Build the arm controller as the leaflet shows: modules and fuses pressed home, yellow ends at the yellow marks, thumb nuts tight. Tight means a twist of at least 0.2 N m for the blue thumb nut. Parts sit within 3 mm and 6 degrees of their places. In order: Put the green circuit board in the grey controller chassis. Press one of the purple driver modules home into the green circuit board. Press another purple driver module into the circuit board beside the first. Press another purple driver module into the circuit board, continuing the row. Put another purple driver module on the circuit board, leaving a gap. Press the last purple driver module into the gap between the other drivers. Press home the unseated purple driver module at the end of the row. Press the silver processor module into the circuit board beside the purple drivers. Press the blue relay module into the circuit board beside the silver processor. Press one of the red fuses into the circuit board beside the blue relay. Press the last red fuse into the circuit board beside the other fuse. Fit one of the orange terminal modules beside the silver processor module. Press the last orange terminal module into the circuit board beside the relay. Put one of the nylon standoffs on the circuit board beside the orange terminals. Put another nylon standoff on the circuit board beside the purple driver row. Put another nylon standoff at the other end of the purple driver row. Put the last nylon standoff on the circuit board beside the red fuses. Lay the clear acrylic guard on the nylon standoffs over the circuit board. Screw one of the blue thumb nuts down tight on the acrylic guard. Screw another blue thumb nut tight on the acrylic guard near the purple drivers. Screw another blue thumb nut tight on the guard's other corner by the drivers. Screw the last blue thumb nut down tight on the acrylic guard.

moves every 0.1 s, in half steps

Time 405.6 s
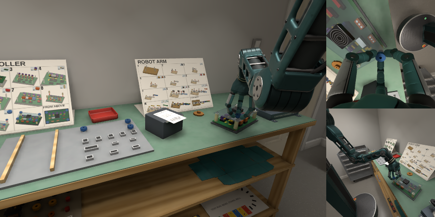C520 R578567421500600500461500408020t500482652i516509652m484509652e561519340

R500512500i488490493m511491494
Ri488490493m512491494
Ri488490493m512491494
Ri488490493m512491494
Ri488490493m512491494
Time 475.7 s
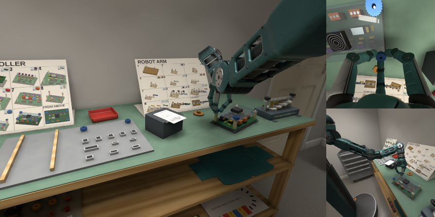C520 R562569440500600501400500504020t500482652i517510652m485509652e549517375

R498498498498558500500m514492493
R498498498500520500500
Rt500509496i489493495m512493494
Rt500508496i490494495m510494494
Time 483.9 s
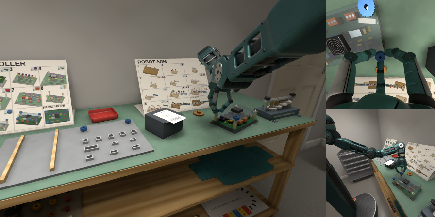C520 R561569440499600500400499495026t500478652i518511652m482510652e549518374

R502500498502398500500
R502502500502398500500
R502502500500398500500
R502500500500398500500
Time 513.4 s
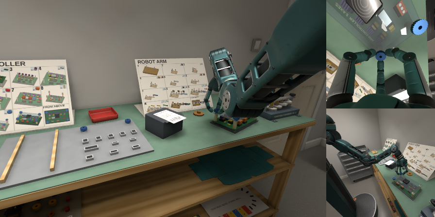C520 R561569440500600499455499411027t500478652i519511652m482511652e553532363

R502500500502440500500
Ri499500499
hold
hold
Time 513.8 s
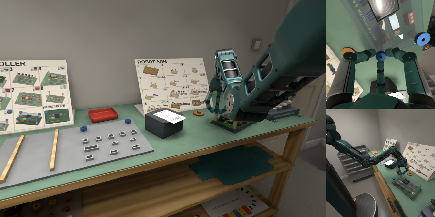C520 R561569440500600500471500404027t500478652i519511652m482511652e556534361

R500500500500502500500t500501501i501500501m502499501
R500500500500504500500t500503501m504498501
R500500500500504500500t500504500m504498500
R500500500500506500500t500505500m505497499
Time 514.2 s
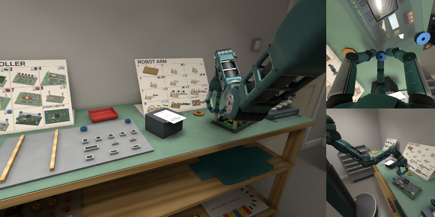C520 R561569440500600500468500405024t500480653i520511653m484509653e555534361

R500502500500506500500t500502499i497498499m504498498
R500502500500510500500t500505497i492495496m509495495
R500502498500542500500t500509495i486492493m514492492
R502500500500578500500i488493494m513493493
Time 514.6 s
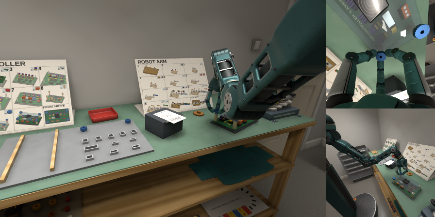C520 R561569440500600500447500415021t500481652i518510652m485508652e554534362

R500500500500596500500t500507497i491495496m510494495
R500500498500598500500
R500500498500598500500
R500500498498598500500t500509497i490494496m511494495
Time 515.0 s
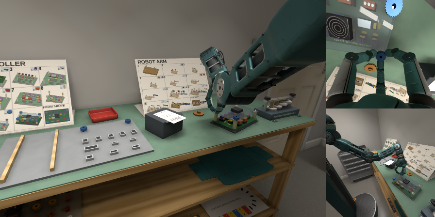C520 R562569440500600501404500472021t500481652i518510652m485508652e550526369

R500500498498598500500t500510496i489493495m512493494
R499500496498592500500t500509497i491494496m511494495
R499500496498556500500t500509496i489493495m512493494
R499500496500520500500i491495495m511493494
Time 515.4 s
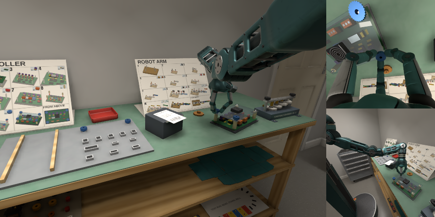C520 R562569440500600500403500524020t500481652i517510652m485509653e549511378

Rt500509496i490494495m513492493
Rt500510495i489493494m514491492
Rt500508497i492495496m511493494
R498500498498496500500t500503499i497498499m504498498
Rt500499500i501500500m499500500
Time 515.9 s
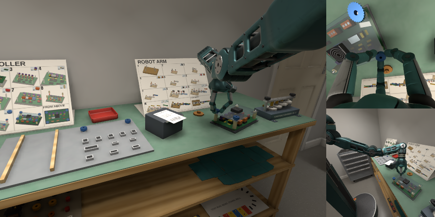C520 R562569440501600500403501524021t500481652i517510652m484509653e549511378

R498500498500494502500t500499500i501501500
R498500500500488502500t500498500i502501500m499501500
R498500500500456500500t500498500i502501500m499501500
R498502500500420500500
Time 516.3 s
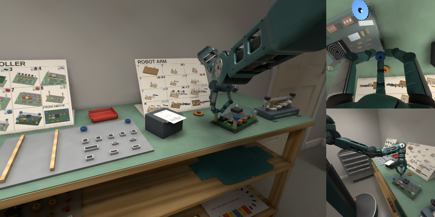C520 R561569440500600500400500509025t500479652i518511652m482510653e549515376

R500500500500404500500i499500500
R500500500500400500500i499500500
R500502502502400502500
R500500502502400502500
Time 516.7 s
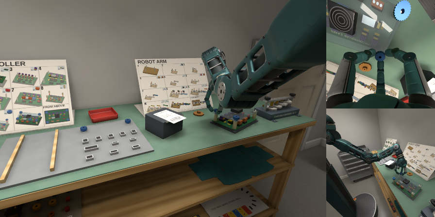C520 R561569440500600499420500440026t500478652i518511652m482510653e551529366

R500500500502402500500
R500500502502408500500
R502500502500442500500
hold
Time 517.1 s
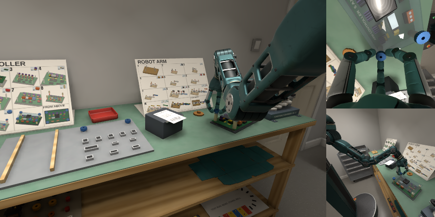C520 R561569440501600500470500405027t500478652i519511652m482510653e555534361

R500500500500498502500
hold
hold
R500500500500502500500t500503500i501500500m503498499
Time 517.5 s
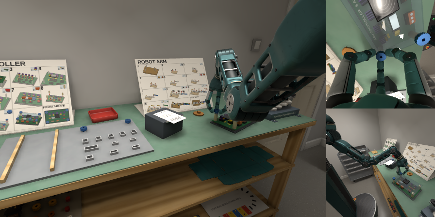C520 R561569440500600500471500404027t500478652i519511652m482510653e556534361

R500502500500504500500t500503499i496498499m506496497
R498500500500504500500t500513494i484491492m519489490
R500500500500506500500t500521489i473484483m528484481
R500500500500506500500t500516492i478487487m522487486
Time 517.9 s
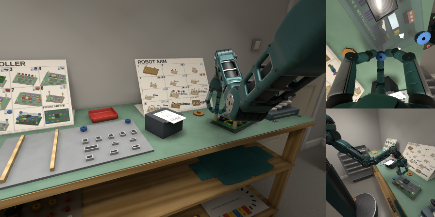C520 R561569440500600500468500405020t500482651i517510651m486508652e555534361

R500498500500510500500t500516492i478487486m522487485
R500498500500536500500t500518490i475486484m525486483
R500500500500564500500t500520489i473484482m527484481
R500498500500578498500t500521488i472484481m528484479
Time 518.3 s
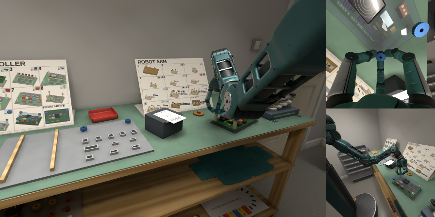C520 R561569440499600500444500417019t500482651i517510651m486508652e554533363

R500498500500580498500m528484480
R500498500500582500500
R500498498500582500500
R500498498500580500500
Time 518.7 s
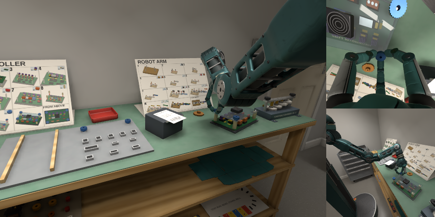C520 R561569440500600500407500463019t500482651i516509651m486508651e550525369

R500498498500574500500
R500498498500548498500
R501498496498518498500i473484481m525485481
R501498494
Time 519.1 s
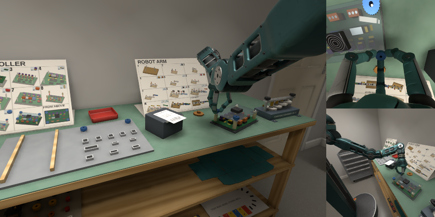C520 R561569441501600500400501498019t500481651i517510651m488507651e549518374

hold
Ri473483481m524486483
Ri472483480
R499498494500502502500
R499498494500512502500i472482480m524486482
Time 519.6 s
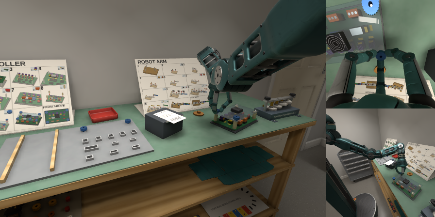C520 R561569440500600501400500500019t500481651i517510651m488507651e549518374

R501498494500520500500i472482480
R499498496500524500500i472482480
R499498496498524500500i473482480
R499498494498516502500i472482480
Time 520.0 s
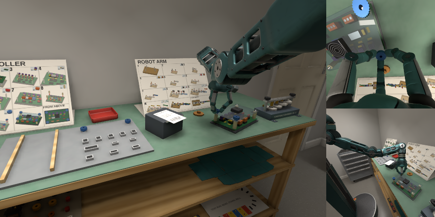C520 R562569440501600500401501516019t500481651i517510651m488507651e549514377

R499498494i472482480
R499498494500502500500i472481479m524485482
Ri472481479
Ri472481479
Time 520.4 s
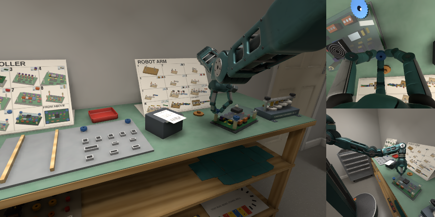C520 R562569440501600500402501518019t500481651i517510651m488507651e549513377

Rt500517492i478485486m519489488
R499498494500498502500t500506497i492495496m507496496
R499498494500496502500t500499500i501500500m499500500
Rt500499500
R500500498500496500500t500498500i502501500m500500499
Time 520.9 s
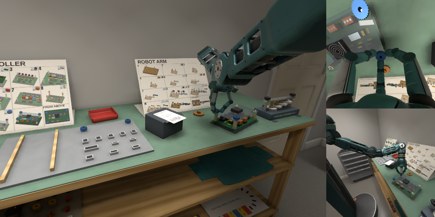C520 R562569440500600500401500516023t500479652i518510652m484509652e549514377

R500500500500494500500t500498500i502501500m500500499
R500500500500488500500i502501500
R500502500500458502500
R498502498498424502500t500501500
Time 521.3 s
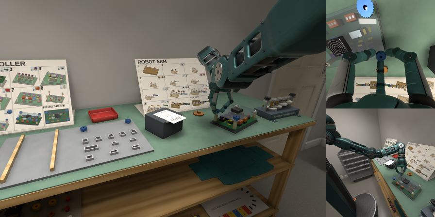C520 R562569440500600500400500501026t500478652i520512652m484509651e549518374

R500500498500410500500
R500500500502406500500
R500500500500406500500
R502500500500408500500
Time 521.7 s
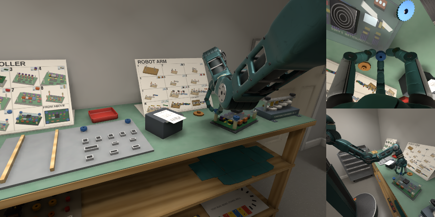C520 R561569440500600499422499437026t500479652i520512652m484509651e551529366

R502500500502408500500
R500500500502414500500m499500500
R502500500500446500500
R502500500500480500500
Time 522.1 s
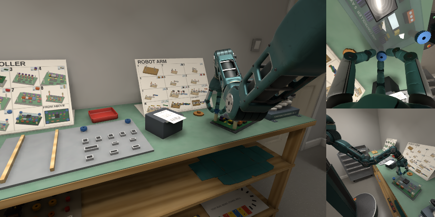C520 R561569440500600500469500405026t500479652i520512652m483510651e555534361

hold
hold
R500500498500504502500t500501501i499499501m498501501
Rt500503501i497498501
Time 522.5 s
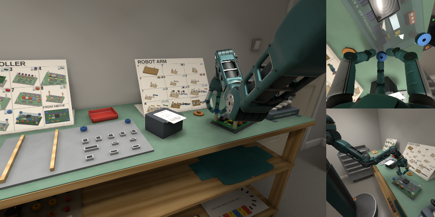C520 R561569440500600500470500405027t500479652i520512652m483510652e556534361

R500500500500504500500t500503501
R500500500500506500500t500501500i498499500
R498502500500506500500t500507497i491495496m510494496
R498502500500510500500t500515492i481489489m520489489
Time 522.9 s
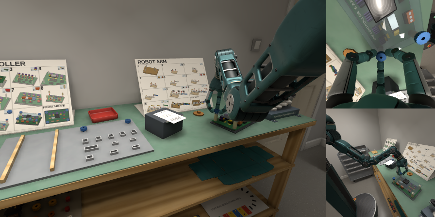C520 R562569440500600501467500406025t500481653i518511653m481511652e555534361

R498500500498536500500t500520489i475486483m525486484
R500500500498564500500t500516492i479488487m520489488
R500500500500578500500t500517491i478487486m521488487
R498498498500582500500t500517491i476486485m523487486
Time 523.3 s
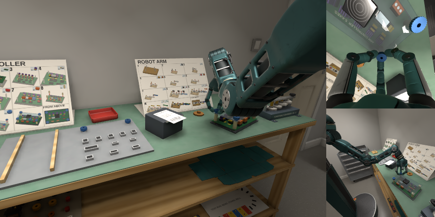C520 R562569440499600500433499426019t500484651i517510652m484509651e553531364

R496498499500582498500i475486484m524487485
R498498498500576498500i476486485
R498498500500550500500m522488486
hold
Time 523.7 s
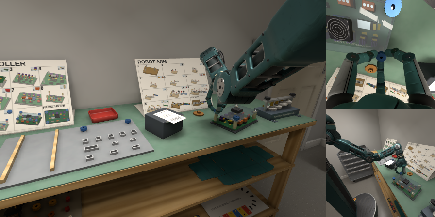C520 R562569440500600500405500467019t500483651i517510652m485509651e550525369

R498498498
hold
R496500499500504500500t500516492i477486486m522488487
R496500499500512500500
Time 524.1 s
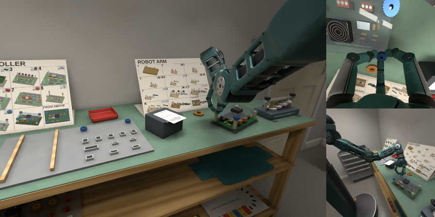C520 R562569440500600500405500469019t500484651i518510652m485509651e550524370

R496500499500520500500t500515492i478486486m521489487
R496500499500526500500m520489488
R496500499500526500500t500514493i478487487m520490488
R496500499500516500500m520490488
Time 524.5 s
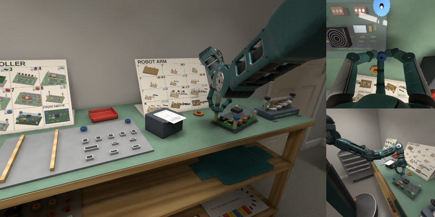C520 R562569440500600501401500485019t500483651i517510652m485509651e550521372

Rt500515492i478486486m520490488
Rm520490489
Ri479487487m520490489
Rt500512494i484490491m515493492
Rt500504498i494496497m505497497
Rt500499500i501500500m499500500
Rt500499500i501501500
Rt500499500i501501500m499501500
Rt500499500i502501500m498501500
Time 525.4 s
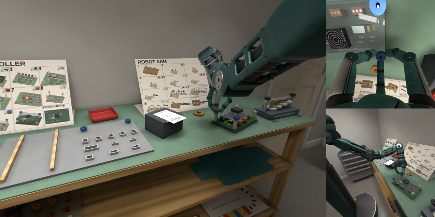C520 R562569440500600500401500487024t500480652i518511652m484509651e549521372

Rt500498500i503501500m497502500
Rt500498499i502501500m498501500
Rt500498499i500500499
Rt500498500i499500500
R500498500i500500501m499501501
Rt500498501i501501501m498501501
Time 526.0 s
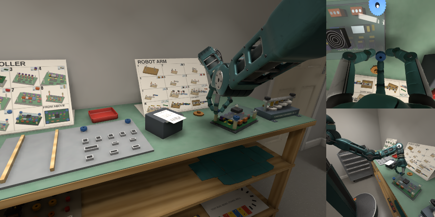C520 R562569440500600500401500488029t500477652i520512652m481511651e549521372

hold
hold
R500496500m499501500
R500480500
R493462497500496500500
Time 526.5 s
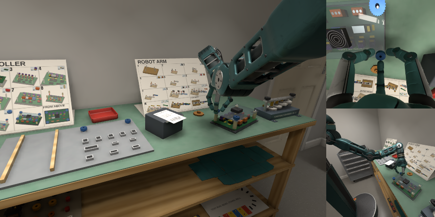C520 R562567440500600500401500488032t500476652i521512653m479512652e549521372

R469452485500476500500
R440456472500456500500
R414472462498440500500
R397490455498430500500
